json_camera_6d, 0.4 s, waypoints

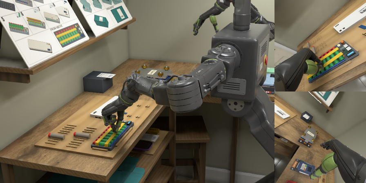R 344 -286 2049, 3 94 35, -90 -12 42, 96, tips 15 -12 123, 21 106 124, 4 106 125, -13 107 122, -28 104 102. L -84 141 1558, 3 94 35, 94 10 -34, 0, tips 14 -42 125, 17 -51 126, 7 -44 64, -9 -41 57, -22 -41 52. Base. Camera 721, -3 -94 -35
{"right": {"position": [0.344, -0.286, 2.049], "rotation": [-0.432, 0.325, -0.841, -0.901, -0.123, 0.415], "gripper": 0.096, "thumb": [0.015, -0.012, 0.123], "index": [0.021, 0.106, 0.124], "middle": [0.004, 0.106, 0.125], "ring": [-0.013, 0.107, 0.122], "little": [-0.028, 0.104, 0.102]}, "left": {"position": [-0.084, 0.141, 1.558], "rotation": [0.351, -0.335, 0.874, 0.936, 0.096, -0.339], "gripper": 0.000, "thumb": [0.014, -0.042, 0.125], "index": [0.017, -0.051, 0.126], "middle": [0.007, -0.044, 0.064], "ring": [-0.009, -0.041, 0.057], "little": [-0.022, -0.041, 0.052]}, "base": [0.000, 0.000, 0.000]}

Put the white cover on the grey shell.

{"right": {"position": [0.345, -0.286, 2.049], "rotation": [-0.432, 0.325, -0.841, -0.901, -0.124, 0.415], "gripper": 0.096, "thumb": [0.015, -0.012, 0.123], "index": [0.021, 0.106, 0.124], "middle": [0.004, 0.106, 0.125], "ring": [-0.013, 0.107, 0.122], "little": [-0.028, 0.104, 0.102]}, "left": {"position": [-0.083, 0.135, 1.555], "rotation": [0.351, -0.335, 0.874, 0.936, 0.097, -0.339], "gripper": 0.000, "thumb": [0.016, -0.052, 0.122], "index": [0.018, -0.042, 0.123], "middle": [0.007, -0.045, 0.064], "ring": [-0.010, -0.042, 0.058], "little": [-0.022, -0.041, 0.052]}, "base": [0.000, 0.000, 0.001]}
